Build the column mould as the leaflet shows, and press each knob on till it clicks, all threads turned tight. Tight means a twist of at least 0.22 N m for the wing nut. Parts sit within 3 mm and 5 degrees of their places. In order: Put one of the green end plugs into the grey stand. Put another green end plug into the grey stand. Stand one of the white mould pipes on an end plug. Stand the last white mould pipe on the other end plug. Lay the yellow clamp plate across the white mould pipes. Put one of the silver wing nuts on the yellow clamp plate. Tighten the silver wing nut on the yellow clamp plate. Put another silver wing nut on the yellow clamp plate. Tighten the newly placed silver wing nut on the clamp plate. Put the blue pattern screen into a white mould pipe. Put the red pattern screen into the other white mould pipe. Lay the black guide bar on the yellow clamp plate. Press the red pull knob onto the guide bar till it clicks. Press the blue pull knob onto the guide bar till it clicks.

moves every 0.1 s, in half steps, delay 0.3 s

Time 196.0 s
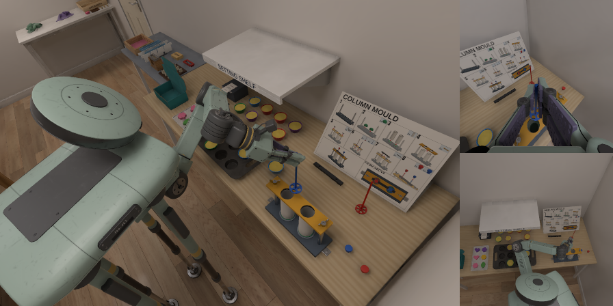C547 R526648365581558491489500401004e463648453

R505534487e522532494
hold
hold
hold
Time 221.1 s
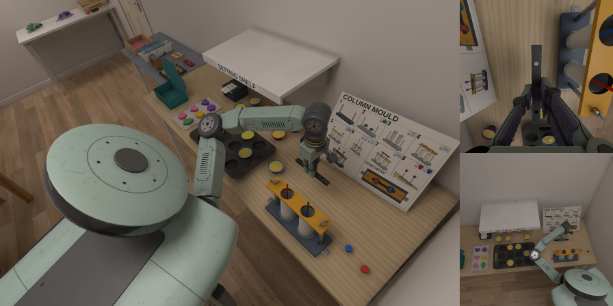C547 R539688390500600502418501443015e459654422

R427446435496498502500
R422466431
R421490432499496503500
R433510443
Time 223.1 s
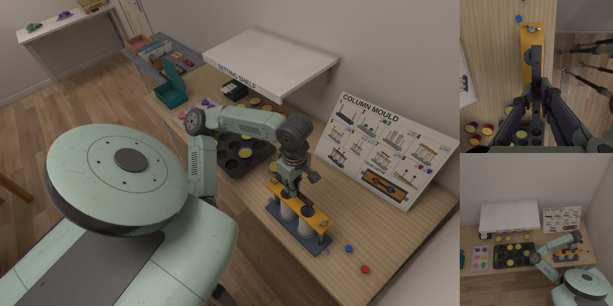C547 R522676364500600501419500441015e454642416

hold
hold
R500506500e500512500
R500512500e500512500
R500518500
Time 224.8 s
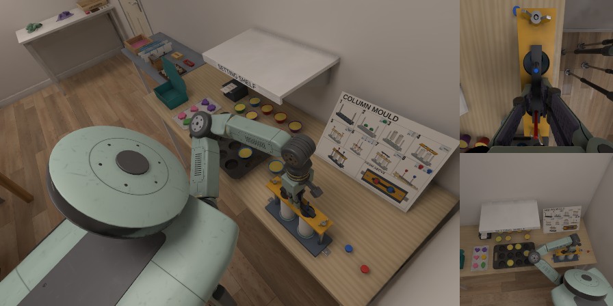C547 R524694365500600500419501441015e454650420

R500502500500500500527
hold
hold
hold
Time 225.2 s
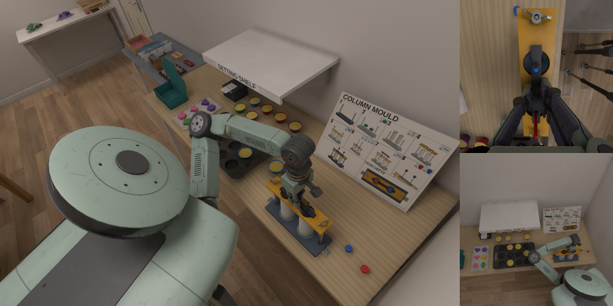C547 R524694365500600500420500440015e454650419

hold
hold
hold
hold
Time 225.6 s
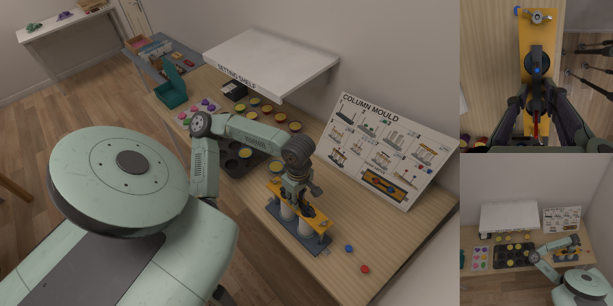C547 R524694365501600500420501440038e454650419

R500496500
R499476498
R502450495500496500500
R506430484500488500500e528484489
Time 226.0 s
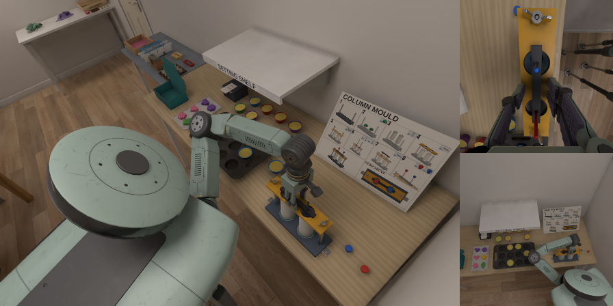C547 R524694365500600500420500440042e454650419

R513422472500476500500e541478483
R524438462500468500500e554478479
R536458454500462500500e558472472
R548486453502462499500e570486475
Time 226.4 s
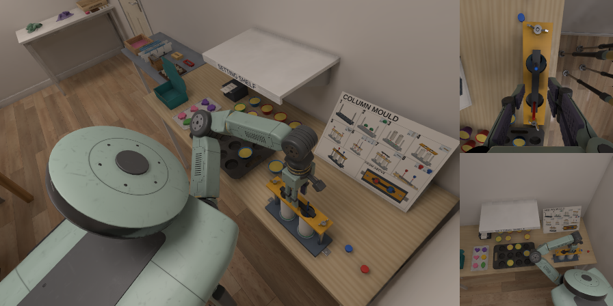C547 R525681362501600500425500434042e458646417

R558504450502462499500e584504477
R567524450500462500500e591516477
R572536450499462498500e593526476
R571546448499460498500e585524473
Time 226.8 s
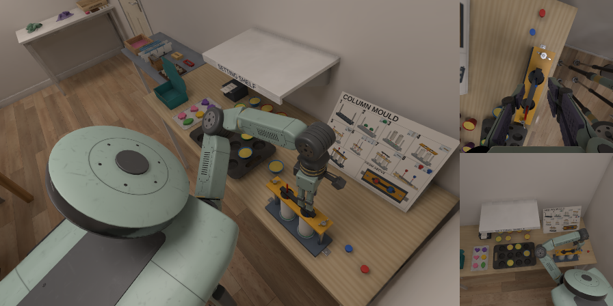C547 R535676352500600501445501416042e473643412

R565552447499462498500e582532472
R559556447499462498500e570526471
R555560447499462498500e558514468
R552562446499462498500e558524468
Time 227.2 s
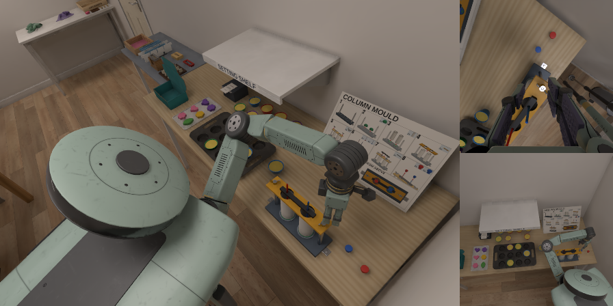C547 R549685342500600501471501404042e491648406

R548564448499462498500e562538468
R547568449499462498500e556536469
R545572450499462498500
R542580453497464499500
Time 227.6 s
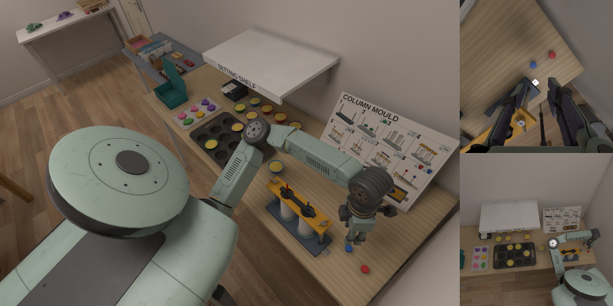C547 R560698331500600501498501400042e505653399

R538586460497470499500
R525580475499480498500
R510562489499492498500
R501536497
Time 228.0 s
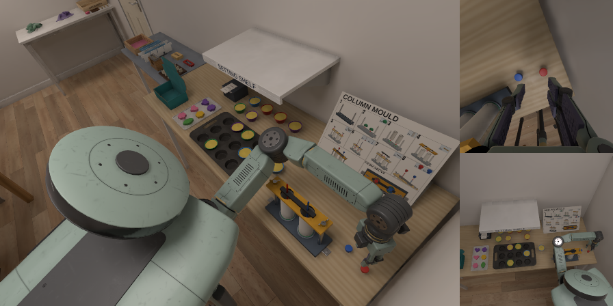C547 R569714321499600500523501403042e514659392

hold
hold
hold
R501514497
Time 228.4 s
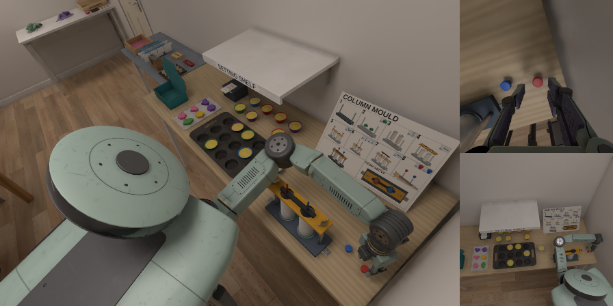C547 R570722320500600500527500404042e516662392

R500530496
R500542496
R499540498
R500534500
R500528500
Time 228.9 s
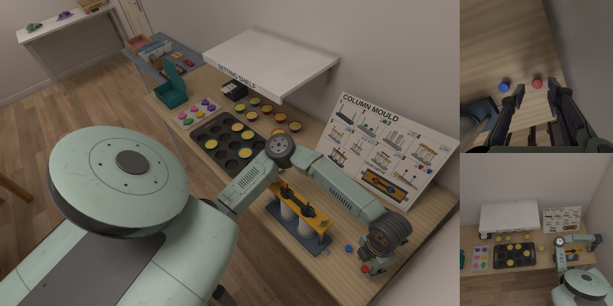C547 R570726319500600500526500404042e517664392

R500516500
hold
R500500500
R500500500500498500500
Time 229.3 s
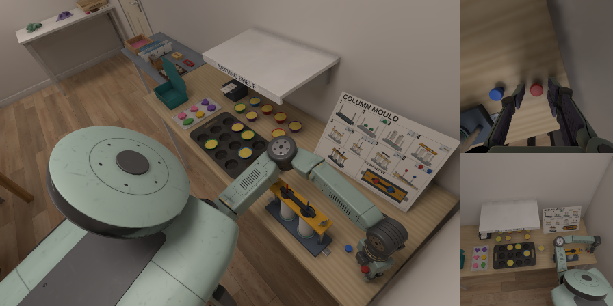C547 R570733319500600500526500404042e518667392

hold
hold
R500500500500500500460
R500500500500500500460
R500500500500500500460
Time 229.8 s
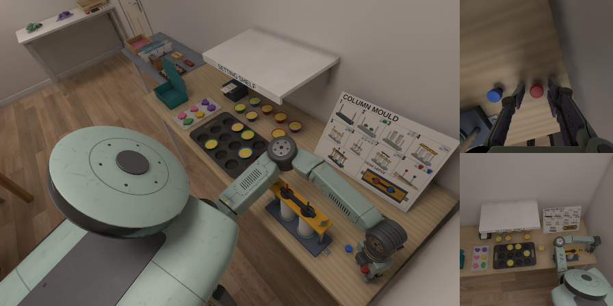C547 R570733319500600500527500404042e518667392

R500500500500500500463
hold
hold
hold
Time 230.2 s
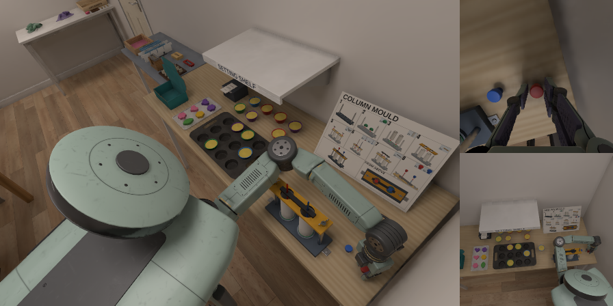C547 R570733319500600500527500404023e518667392

hold
R500494500
R500472500
R498444505500498500500
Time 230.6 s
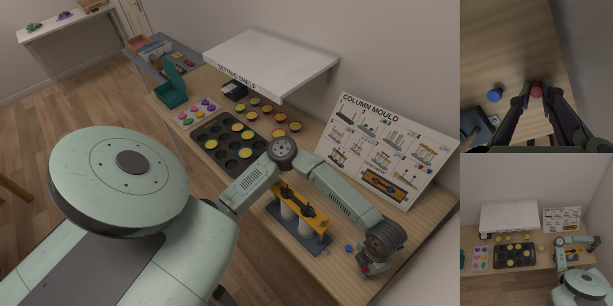C547 R570733319500600500527500404021e518667392

R493418519500486500500
R486404536500472500500e466460521
R480402552500460500500e463480533
R475406563501454502500e457480536
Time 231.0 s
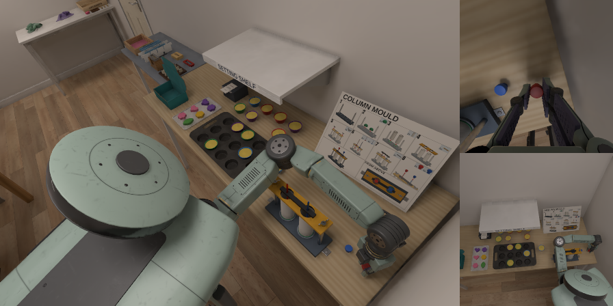C547 R570723321500600500531500405021e515662393

R470408567501448502500e446464535
R464410568501448502500
R458416565501448502500
R451420565501448502500e437470530
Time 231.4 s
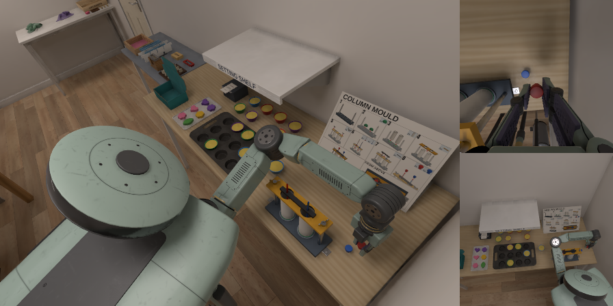C547 R565703333501600500559499419021e505655400

R443426567501448502500e439488536
R437432568501448502500e430486535
R430440567501446502500
R421442567501444502500
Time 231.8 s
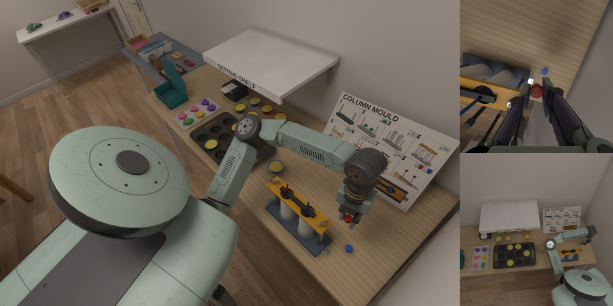C547 R554686346501600500584499446021e491649407

R418448566501446502500
R416452565501446502500e396478519
R414454561501448502500e396484514
R415458558498448501500e398488509
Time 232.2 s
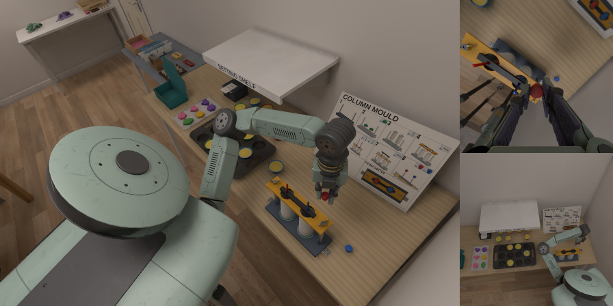C547 R539674359501600500598499482021e471643412

R428474550499456503500e411494505
R444496540499466503500e429502505
R467522524501480502500e455512508
R485536511
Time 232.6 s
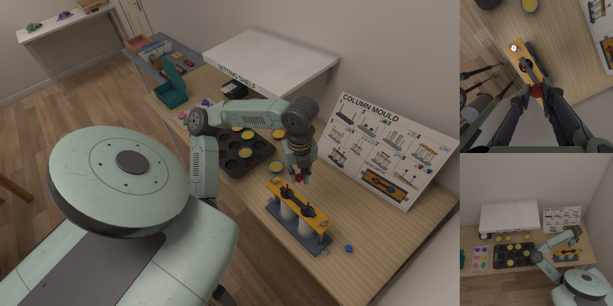C547 R522665371501600500598499518021e451641414

R495528503501496502500
R500512500
R500500500500500500500
R500500500
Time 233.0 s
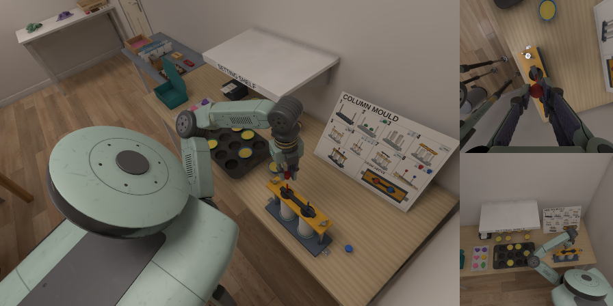C547 R517671374500600500596500527021e444643416

R500502500
R502512499
R502524499
R500532500
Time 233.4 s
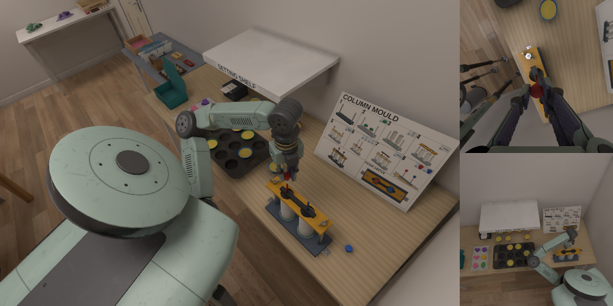C547 R517671374500600500596500527021e444643416

R500532500
R500524500
R500518500
R500516500
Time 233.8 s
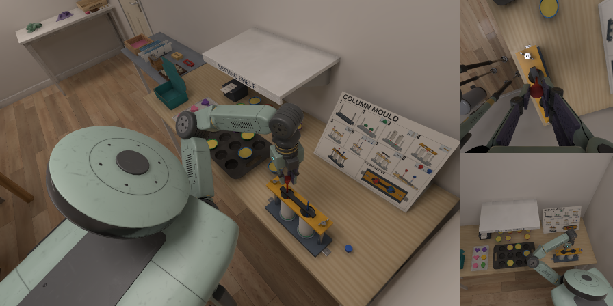C547 R517676374500600500596500527021e444645417

R500516500
hold
hold
hold
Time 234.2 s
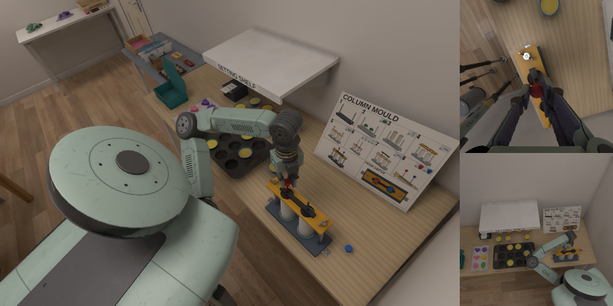C547 R517680374500600500596500527021e443646417

R500512500
R500520500e502514508
R500524500
R501526502
hold
R501522502
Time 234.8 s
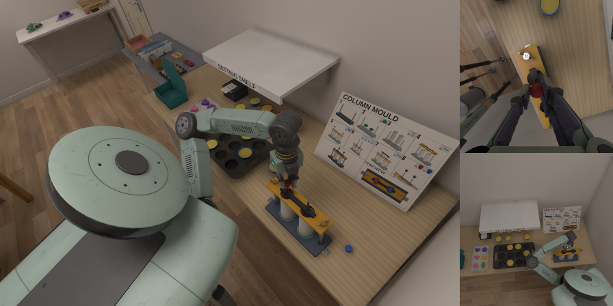C547 R517681373500600500596499527021e443647418

R501514502
R501504502
hold
hold
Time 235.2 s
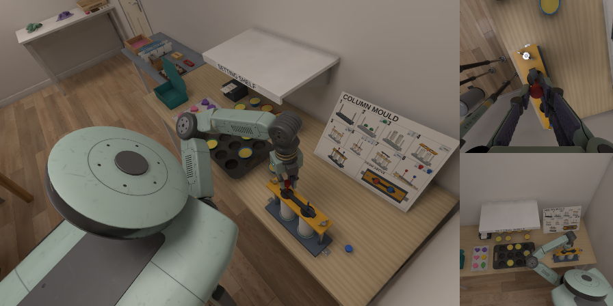C547 R517681374501600500596499527021e443647418

hold
R500504500500500500521
hold
R500502500
hold
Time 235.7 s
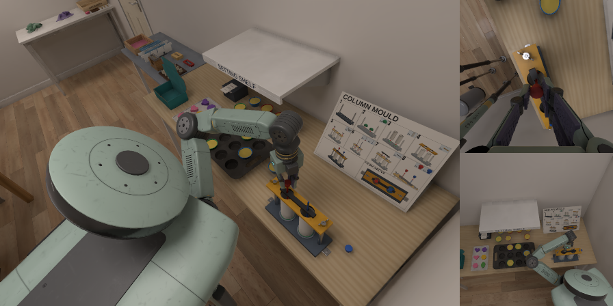C547 R517681374500600500596500527021e443647418

hold
hold
hold
hold
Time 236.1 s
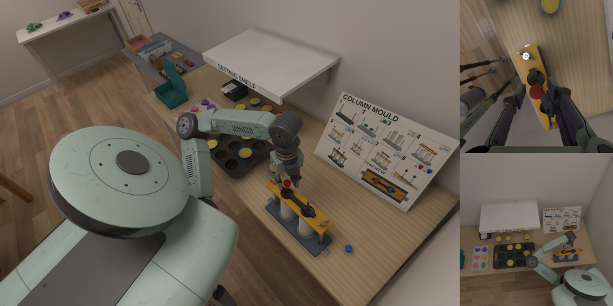C547 R517681374500600500596500527042e443647418

R500486500
R500464500
R507450497500502500500
R522452490500504500500
R546468480501508502500
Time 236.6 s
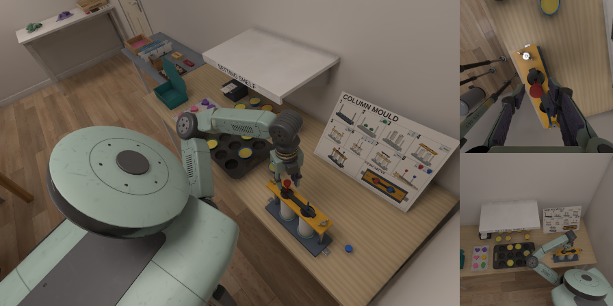C547 R517678374500600500596500527042e443646417

R572492470501514502500e581482484
R588514462501518502500e609506492
R595532457500520500500e620528496
R591544454500520500500e608528490
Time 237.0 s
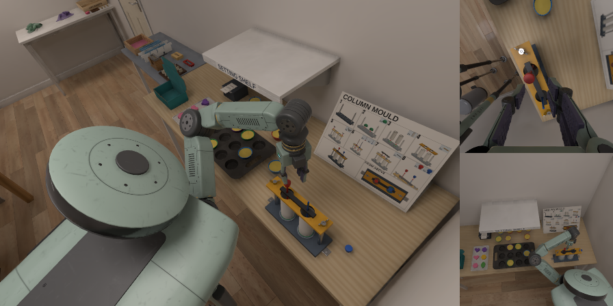C547 R526671370499600500598501521042e454640414

R589554451502522499500e600522481
R582558450502520499500
R579564447500520500500
R574568442499520498500
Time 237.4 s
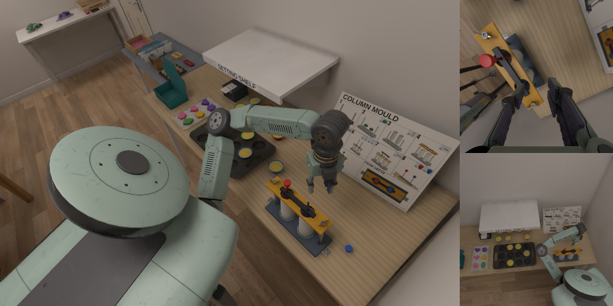C547 R545679361498600501600502507042e477645412

R566572439499520498500
R552578437499520498500
R533584440499520498500e556544482
R513592447498522496500
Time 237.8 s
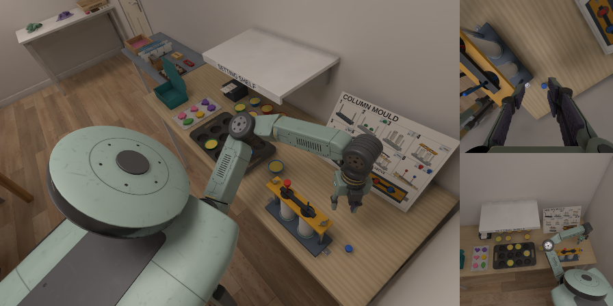C547 R560692350497600501600503493042e494649405

R495600458497520495500
R486590471497514495500
R489574485
R494550496497502499500
